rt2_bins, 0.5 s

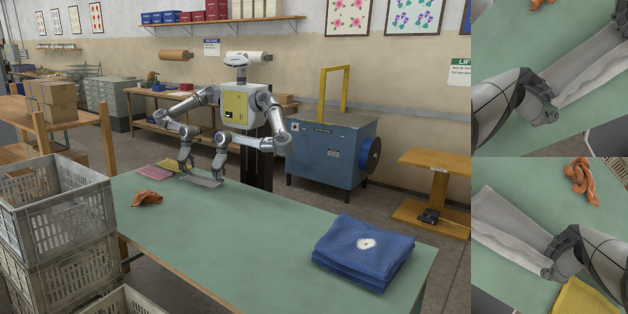R 491 -47 856, -46 -3 -89, 89 7 -46, 30, tips 15 27 134, 24 74 135, 6 74 135, -11 74 132. L 452 175 855, -46 -3 -89, -89 -7 46, 31, tips 15 -27 134, 25 -74 136, 7 -74 136, -11 -74 131. Base. Camera 1750 1410 1600, -71 -62 -33, -65 76 -1

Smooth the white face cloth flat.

0 142 106 169 129 91 121 182 128 128 128 128 128 128 128 128 128 128 128 128 140 148 169 131 91 118 178 128 128 128 128 128 128 128 128 128 128 128 128 128 128 128
